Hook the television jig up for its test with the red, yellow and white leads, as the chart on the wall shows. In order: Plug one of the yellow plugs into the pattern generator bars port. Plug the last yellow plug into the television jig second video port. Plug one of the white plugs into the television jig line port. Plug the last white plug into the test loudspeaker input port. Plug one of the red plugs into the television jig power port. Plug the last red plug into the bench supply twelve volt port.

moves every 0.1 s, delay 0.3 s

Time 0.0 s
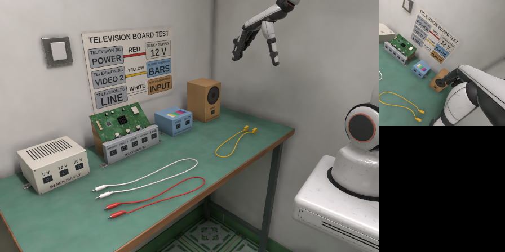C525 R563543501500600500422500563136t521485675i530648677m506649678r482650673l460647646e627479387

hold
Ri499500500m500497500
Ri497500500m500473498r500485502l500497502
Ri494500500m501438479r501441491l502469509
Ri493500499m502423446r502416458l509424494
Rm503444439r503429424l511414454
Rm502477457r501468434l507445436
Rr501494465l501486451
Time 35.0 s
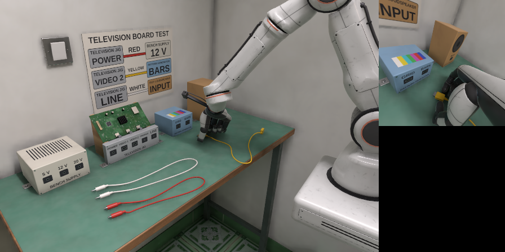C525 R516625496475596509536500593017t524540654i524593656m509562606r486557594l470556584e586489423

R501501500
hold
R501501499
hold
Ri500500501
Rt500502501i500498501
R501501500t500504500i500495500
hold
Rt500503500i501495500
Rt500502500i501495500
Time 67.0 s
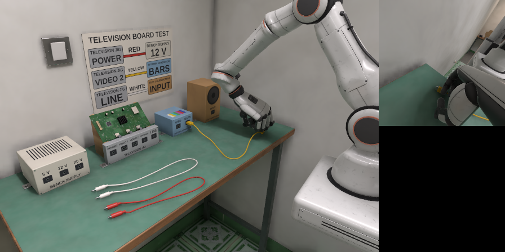C525 R575620508512596523588500453002t524549655i526583656m509561605r486557593l470556584e588497442

R506504496496500492500i500499499
R506505497496500492500
R506505497496500492500
R506504497496500492500
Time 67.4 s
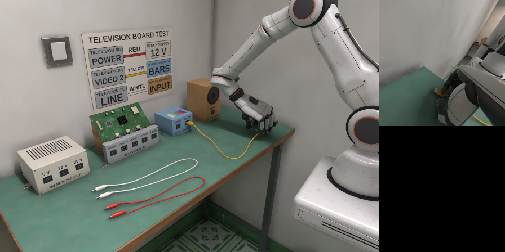C525 R578621506521596518588490453004t524549655i525585657m509562606r486557594l470556584e586499444

R506503496497500493500
R507502496498500495500i500501501
R507502496498500497500
R506502497500500500500i499503502
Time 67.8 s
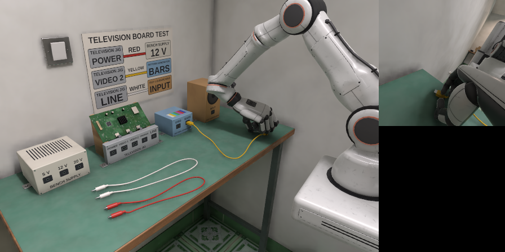C525 R581623504532594512586477454003t524548655i526583655m509562605r486557594l470556584e582504448

R505502497503500505500
R504502498505500509500i499503503
R503502498505501509500i499504504
R502503498503501507500t500499500i499507504
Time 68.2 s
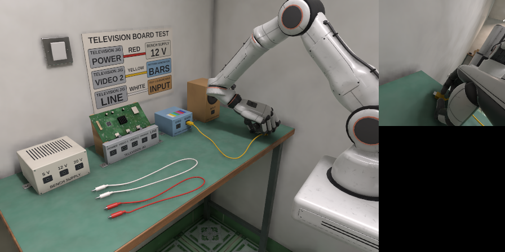C525 R583623503534593512585475454003t525548655i526583655m509562605r486557594l470556584e581505449

R502504499502500504500i498508505
R503504499501500503500i498509505
R503505498501500504500t500499500
R504505498503500507500i498510506
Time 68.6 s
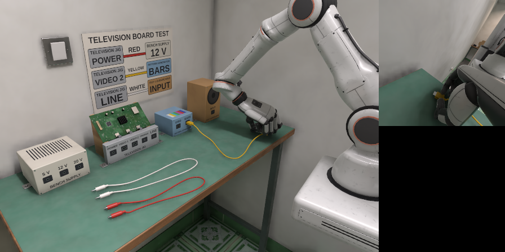C525 R583623503523596518587487453003t525548655i526583654m509562605r486557594l470556584e586499445

R503506498504500508500i497511507
R502506498503500507500i497512508
R502507499502500504500i497513508
Ri497513509
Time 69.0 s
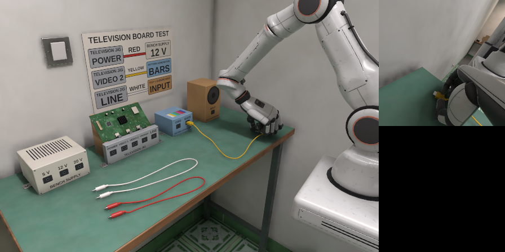C525 R583623503516596521588496452004t524547655i526583653m509562606r486557594l470556584e589496443

Ri497514509
Ri496515510
R502508499499500500500i496516510
R502507498497500495500
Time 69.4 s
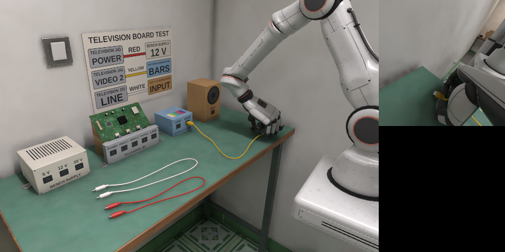C525 R583623503512596524588500453004t524547655i526583654m509562606r486557594l470556584e591494440

R503506498495500491500i496517510
R504507497
R505509497501500502500i496516508
R503506499504500507500i501496498
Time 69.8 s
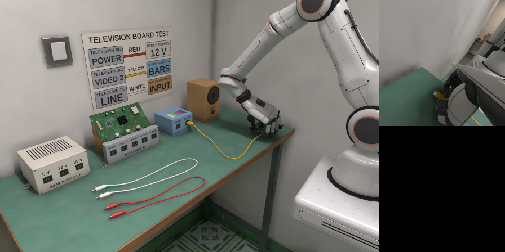C525 R583623503517596521588494453005t524547655i525585656m509562606r486557594l470556584e590495442

R502505500505500508500i501494498
R501505501503500506500i501493498
R499504502i501492498
Ri501492498
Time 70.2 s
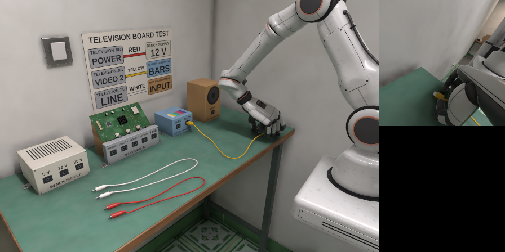C525 R584624502516596521588496452011t524546655i523596661m509562606r486557594l470556584e590496442

Ri501493498
hold
Rt500498500
Rt500501499i500496499m500500498r500500498l500500498
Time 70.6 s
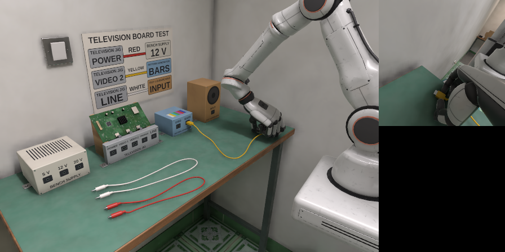C525 R584625503512597523588500452007t524547655i525588657m509562605r486557594l470556584e591494441

Rt501502498i501496498m500499495r500500496l501500496
Ri501496498r500500496l501501496
Rt500503499m500500495r500500496l501501496
Rm500500495r500500496l501501497
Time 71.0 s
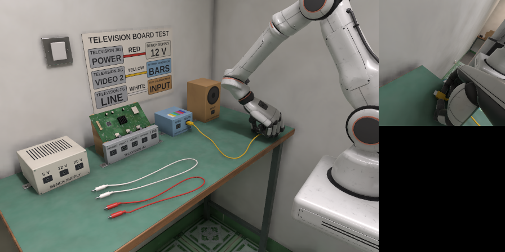C525 R584625503512597523588500452006t524546654i525585656m509561604r486557593l470556583e591494441

Rt500501500i500498500r500500496l500501497
Rm500501497r500501497
Rr499502498
Rt500502500m500501500
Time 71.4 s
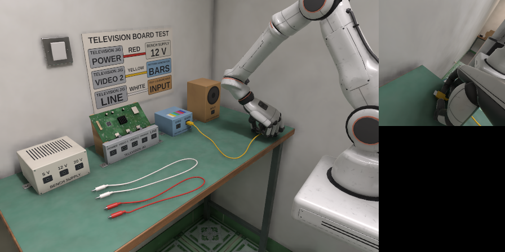C525 R584625503512597523588501452005t525547654i526585656m509561597r486557587l470557578e591494441

R500498499
R500496499
R501492499
R501489500
R501485500
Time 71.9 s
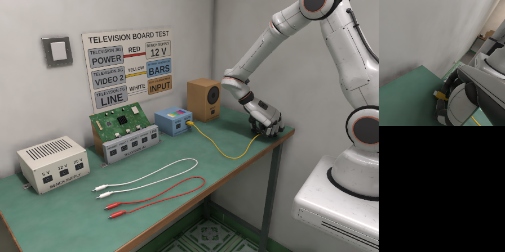C525 R584625503512597523588501452006t525546654i525585656m509562596r486559585l469558577e592494441

R500483500
R501489500
R501496499t500503499i500497499
Rm500500499
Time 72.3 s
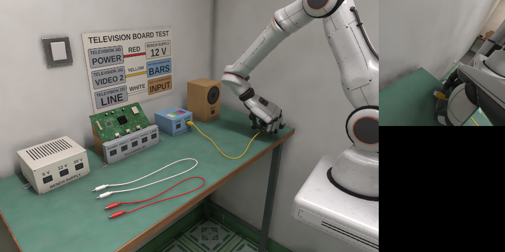C525 R584620503512597523588501452006t524546654i525585657m509562596r486559585l469558577e593492439

hold
Rm500501500
Rm500500501
hold
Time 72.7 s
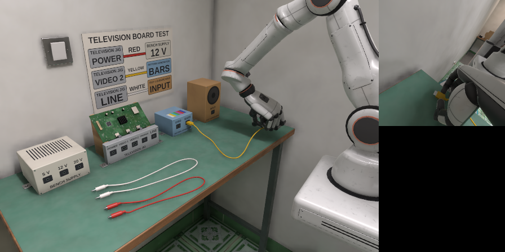C525 R584618503512597523588501452006t524546654i525585657m509562596r486559585l469558577e594491437

hold
R490494496501496500500
R478489491501492499500
R467489485501489499500t501503499
R460493482500487500500m500500499
R456495480500485501500r500501499l501500499
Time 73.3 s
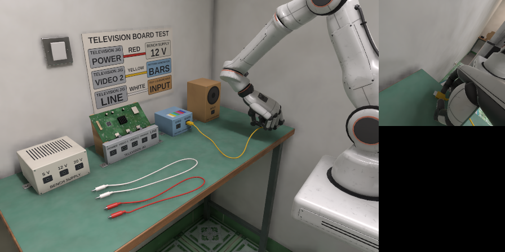C525 R582617502511597524589501454006t524546654i525585657m509562596r486559585l469558577e594491436

R454497480500484501500m500501498
R454498480500484501500t501504499i501496498r500501498
R454498480500484502500m500501497r500501498l500501498
R453499479500484502500t500505499i501495498m500501497r500501497l500501497
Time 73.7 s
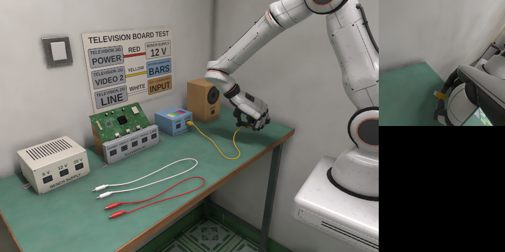C525 R562613494506596526597500475006t525547654i525585657m509562595r486559584l470558577e589490430

R453499479500484502500t500505498m500501497r500501497
R454499480500484502500m500500497l500501498
R454499481500484502500m500500498r499501498
R454500481499484501500
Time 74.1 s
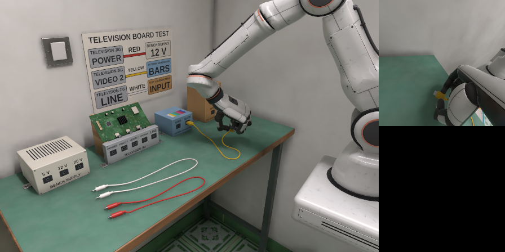C525 R542613485499596527600501499006t525547655i526584657m509564592r486560582l469559574e583491424

R453500480499484501500
R454499481500484502500
R454499481500484502500
R455501481500484502500
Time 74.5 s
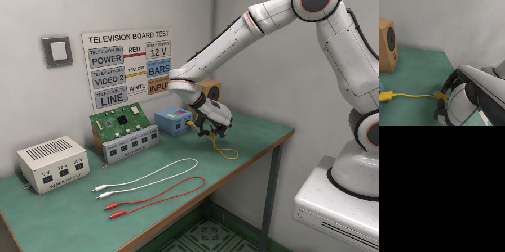C525 R523613477493596527598501520006t524547654i525584657m509564589r485561580l469560573e576494419

R454501481500484502500
R454501481499484502500
R454502482499484502500
R454503482500484502500
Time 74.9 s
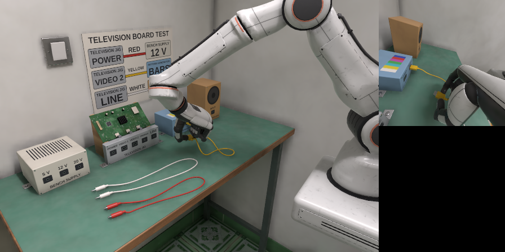C525 R500613467486596524589502545006t524547654i525584657m509564589r485561580l469560573e568498414

R454503482500484502500
R456503484499485503500
R460503489499487503500
R468502494499490502500
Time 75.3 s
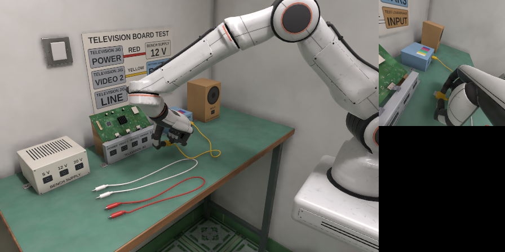C525 R482614459481596520578503562006t524547654i525584657m509564589r485561580l469560573e561504410

R477502499500493501500
R488500502500496502500
hold
hold
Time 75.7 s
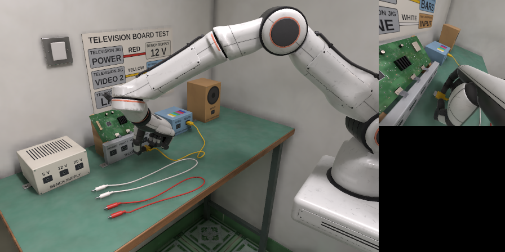C525 R464616453477596515566504575006t524547654i525584657m509564589r485561580l469560573e554511408

R501499500t501503499i501496498
Rt501501500i500498499m500499502r500500501l501499501
Rm500499504r500499503l501498503
Rm500499505r500499504
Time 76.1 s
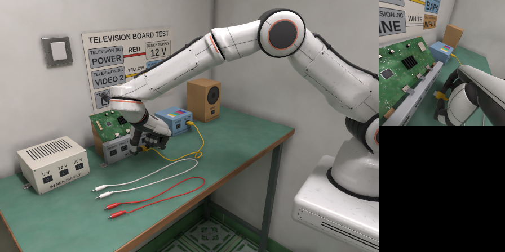C525 R461616453475596514563505578006t524547654i525584657m509564589r485561580l469560573e553512408

Rl501499503
hold
Rt500503499m500500502r500499502
hold
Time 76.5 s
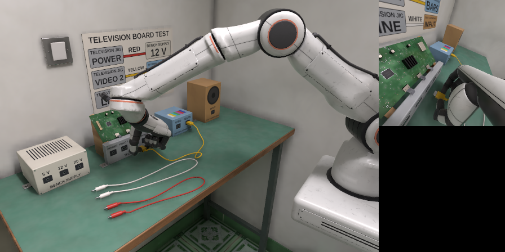C525 R460616453475596514563505578006t525546655i525585657m509563593r486560583l469558575e553512408

hold
R502499501
hold
hold
R501498500
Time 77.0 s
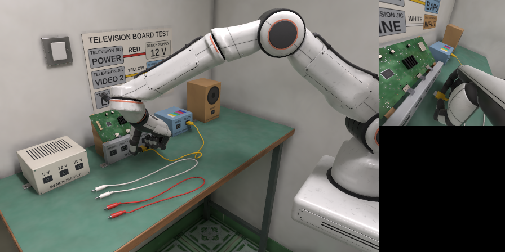C525 R460616453475596514563505578006t524547655i525585657m509562596r486559585l469557577e553512408

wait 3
R501499501499500501500t501504498i501495498m500500499r500500499
R500499502497500503500t501505498m500501497r500501497l501501498
R499498504496501504500t501506498i501494498m500500496r500501496l500501497
R498498504496501504500i501494497m500500496
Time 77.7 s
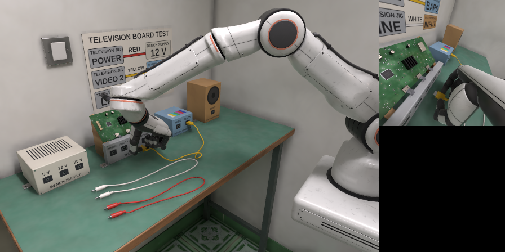C525 R461616453475596514563505578006t524547655i525585657m509562596r486559585l469557577e553512408

R498499503496501503500m500501496r500501497l500501498
R499499503497501503500r500502498
R498498505497500503500i501495498
R497498506498500503500l500500499
